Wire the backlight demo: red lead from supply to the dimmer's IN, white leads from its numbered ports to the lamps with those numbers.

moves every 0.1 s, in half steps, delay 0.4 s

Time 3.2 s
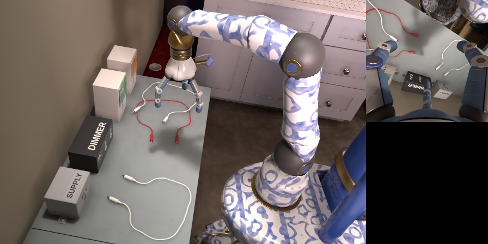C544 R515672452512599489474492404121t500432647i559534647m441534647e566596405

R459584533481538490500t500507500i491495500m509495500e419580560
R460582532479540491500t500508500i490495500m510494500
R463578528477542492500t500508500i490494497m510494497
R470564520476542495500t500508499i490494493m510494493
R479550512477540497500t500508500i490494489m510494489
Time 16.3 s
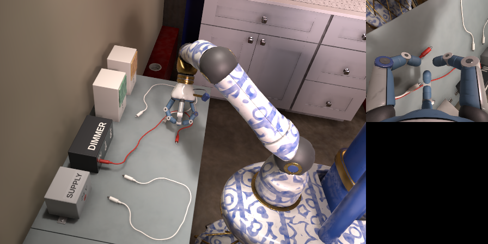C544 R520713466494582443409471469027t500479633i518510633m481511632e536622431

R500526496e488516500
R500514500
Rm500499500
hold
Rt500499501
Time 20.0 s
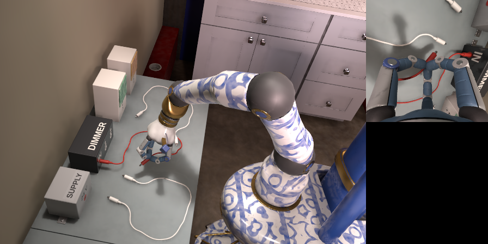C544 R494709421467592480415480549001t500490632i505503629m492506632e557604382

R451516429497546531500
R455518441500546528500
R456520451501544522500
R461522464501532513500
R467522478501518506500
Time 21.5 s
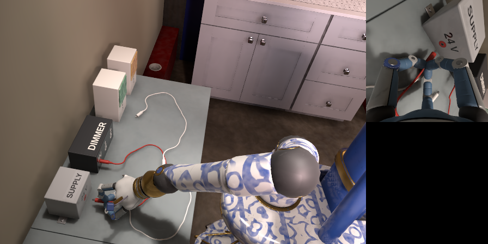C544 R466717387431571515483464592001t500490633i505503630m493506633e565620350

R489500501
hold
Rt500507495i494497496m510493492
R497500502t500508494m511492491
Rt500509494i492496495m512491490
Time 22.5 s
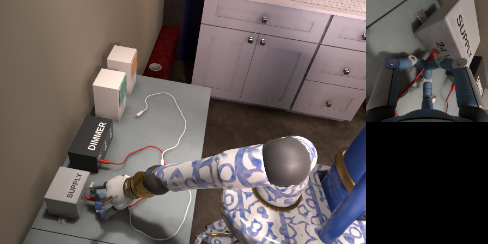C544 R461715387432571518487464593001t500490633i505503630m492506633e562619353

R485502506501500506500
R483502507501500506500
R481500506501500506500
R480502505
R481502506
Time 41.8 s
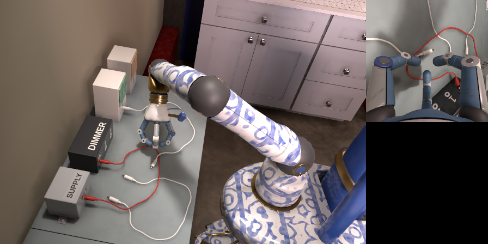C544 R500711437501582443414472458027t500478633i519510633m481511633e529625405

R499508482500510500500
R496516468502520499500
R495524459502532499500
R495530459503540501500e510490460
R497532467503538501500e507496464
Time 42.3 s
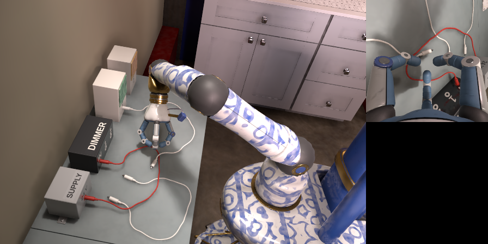C544 R500711436499582442412471461027t500478633i519510633m481511633e530625404

R499532478500530500500e502502476
R499528489500518500500
R500524496
R504514502
R511504507
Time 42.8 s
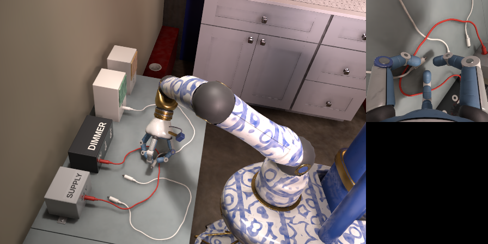C544 R498719427481582446405471489027t500478633i519510633m481511633e532624396

R513504515
R514502520t500498502m499498500
R510502522
R506502519
R503502514t500497502
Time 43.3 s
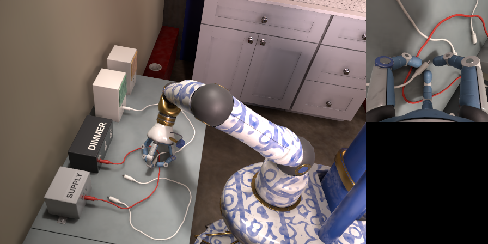C544 R500722428480582447405471492026t500480631i519510633m482512633e531624396

hold
Rt500497502
Rm498499500
R499504503t500501502i497499500m501498500
R498510505t500504501i496498500m504497500
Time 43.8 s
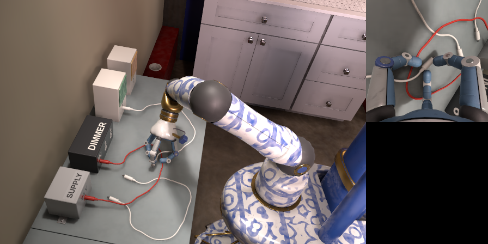C544 R501722432480582447405471492025t500480632i519510633m482510632e530625399

R498516508500500500500i496498500
R497516506t500503501i496497500m503497501
Rt500502501i496497500m503496501
R497514502498500501500t500502502i496497500
Rt500502502i499500500m503495501
Rt500503502m498498500
Rt500499500i496499498m501496498
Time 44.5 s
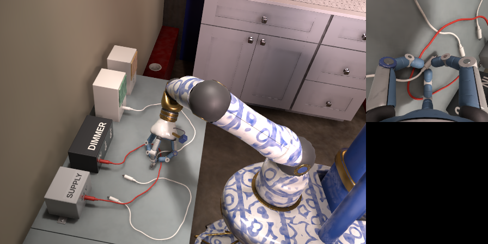C544 R501723433480583447404472493015t500486631i514508633m488510632e530625400

R498512497t500502499i492496496m504494496
R496510498m505493496
R498504497t500503499i493496497m506493496
R498496497t500502500i497498499m503495497
R499486498e503496494
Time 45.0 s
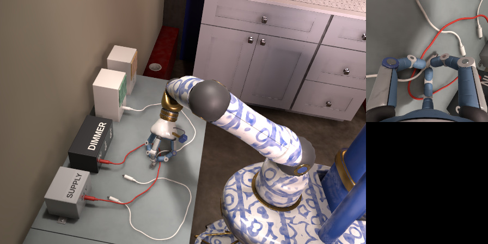C544 R501723433479582447404472493011t500489631i514507633m490510633e529626400

R500476500t500503498i498499500m504496497e505490493
R498466501500504500500t500504498i497499499e513482495
R496460505498512501500m505495496e518476495
R489456509497528502500
R481458515495544503500t500504498i497498499m506495496
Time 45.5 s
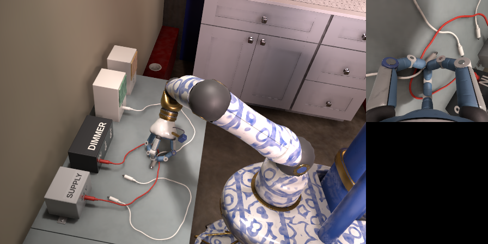C544 R501721433479582447404472493004t500489632i508504629m492506632e530624399

R472464520493556504500t500505497m507495495
R465470527494562506500e522480485
R459480530497564506500t500506497i496498498m508494495e515488478
R457490529497564506500t500507496i495497497m509493493e513492474
R457498529497564506500t500508495i494497496m510493492e511496471
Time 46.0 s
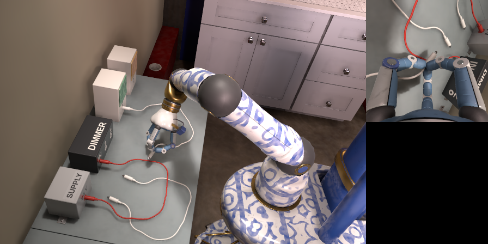C544 R497710435465580452406470517002t500490632i506503629m492506632e537617398

R458504528498564508500i493496495m511492491e509502463
R460512523500564509500e508506454
R464518518500564509500e506510446
R471522514502562508500e504516442
R479526512502554508500e500522440
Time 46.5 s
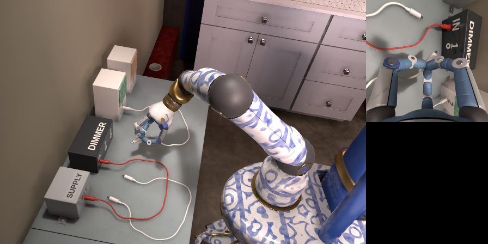C544 R485707444439576477434468567001t500490632i505503630m492506633e540615391

R485534506502534503500
R489542504501514502500
R493530504t500507495i494497496m509493492
Rt500506496i496498498m508494494
hold
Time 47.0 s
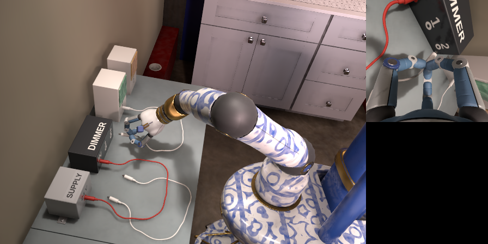C544 R477712449430571512479465591001t500490632i505503630m492506633e540620378

hold
R487498501502502499500
R473496501502504499500
R473498501
R482500501
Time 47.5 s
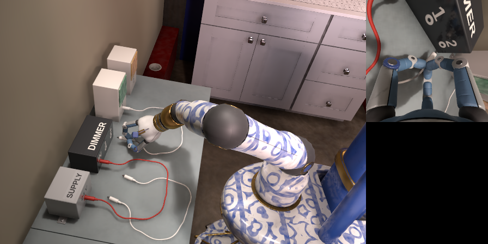C544 R476717450430571514482465592001t500490633i505503630m492506633e537623378

R488500502
R489500501
hold
Rt500507496i495497497m509493493
Rt500508495i494497496m510493492
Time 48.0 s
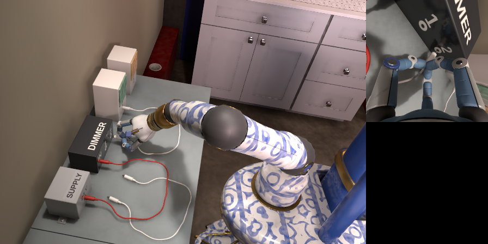C544 R471716450431571515484464592001t500490633i505503630m492506633e536624378

Rt500509494i493496495m511492491
R497498502
R492498502499500503500
R489498504501500506500
R486498503502500508500
R483498503502500508500
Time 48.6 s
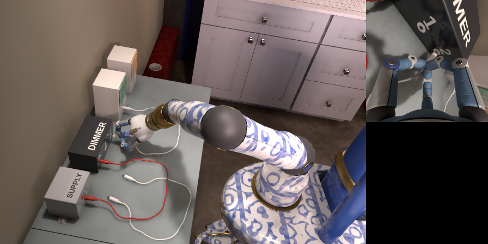C544 R470716450431571516484464592001t500490633i505503630m492506633e536624378

R481500504
R479502503
hold
R488500502
R492500502
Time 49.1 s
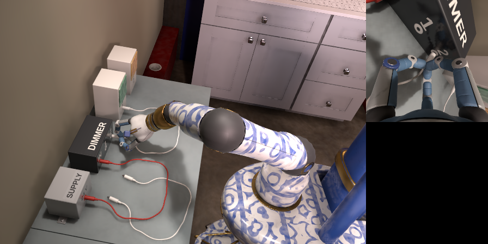C544 R469716451428567516485462591001t500490632i505502630m492506633e535626378

R497498502
R501498502
R504498500
hold
Rt500508495i494497496m510493492
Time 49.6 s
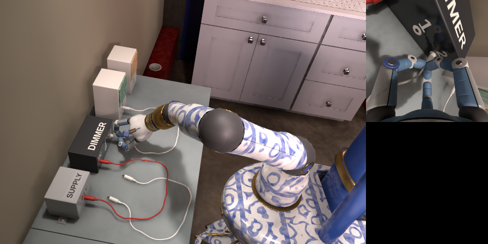C544 R468716451428567516485462591001t500490632i505502630m492506633e535626378

Ri495497497
Rt500507496i495498497m509493493
hold
hold
Rt500505496i497498497m507494493
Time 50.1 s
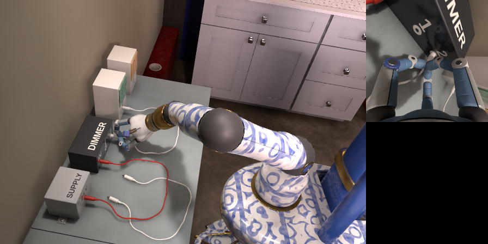C544 R468715451428567516486462591001t500490633i505503630m492506634e535626377

R503500501t500498498i503502500m500498496
Rt500491499i511506502m492503498
Rt500489500i513508502m489504499
Rt500490501m488505501
Rt500495500m494503501
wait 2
R503498501
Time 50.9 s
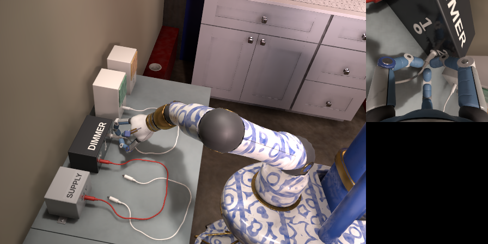C544 R469715451428567516486462591022t500480633i516509632m484509632e535626377

R506498499
R516488491
R526474481499502498500
R535466460499504494500
R536466434498506492500
R532472411500508491500
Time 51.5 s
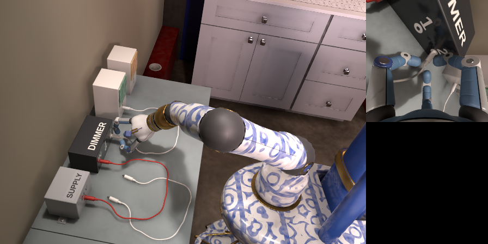C544 R470714450428567516486462591027t500478632i519511632m481511633e536625377

R524482397499508489500e597458452
R518492391497506490500e590464465
R513498389498506492500e581464484
R508502389498508492500e566464504
R504506390497508490500
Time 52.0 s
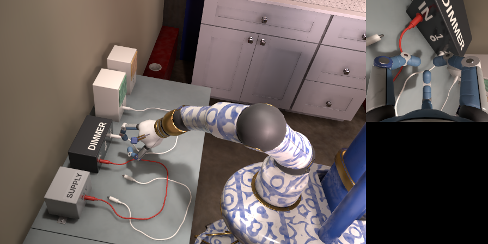C544 R479707431433572519489465593027t500478632i519511632m481511633e557612367

R501512396497506490500
R497512405497506490500
R493514423497508490500
R493514447497508490500
R496514468498506492500
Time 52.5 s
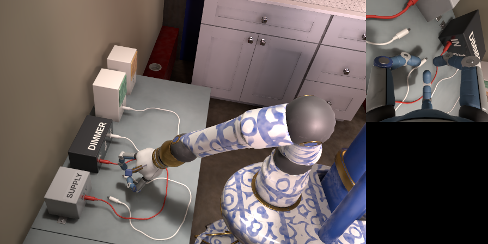C544 R481709402441578521492468594027t500478632i519511632m481511633e572603369

R499508487497502495500
R501502497
hold
hold
R485512506
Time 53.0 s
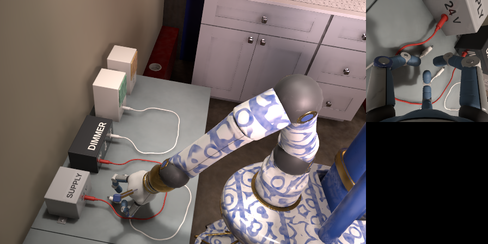C544 R480712389448582523496470595027t500478632i519511632m481511633e567600378

R472524511498500501500
R470536512
R476538511
R487534505
R495524503
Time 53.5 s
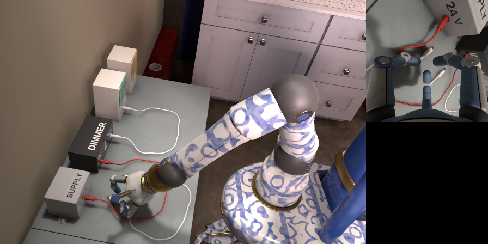C544 R477715390448582522496471596027t500478632i519511632m481511633e564602378

R500512500
R500504500
hold
Rt500500501
R500502500t500503501i498499500m502498500
